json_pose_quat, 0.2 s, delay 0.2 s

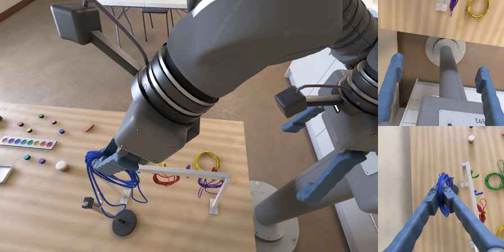R 636 193 470, 63 13 -77, 4 -99 -14, 0. L 319 119 406, 0 0 -100, 0 -100 0, 124. Camera 506 287 707, 7 -58 -81, -99 -12 0
{"right": {"position": [0.636, 0.193, 0.470], "rotation": [0.072, -0.940, 0.003, -0.332], "gripper": 0.000}, "left": {"position": [0.319, 0.119, 0.406], "rotation": [0.001, 1.000, 0.001, 0.000], "gripper": 0.124}}

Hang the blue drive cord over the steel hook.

{"right": {"position": [0.655, 0.180, 0.349], "rotation": [0.045, -0.954, -0.044, -0.292]}}
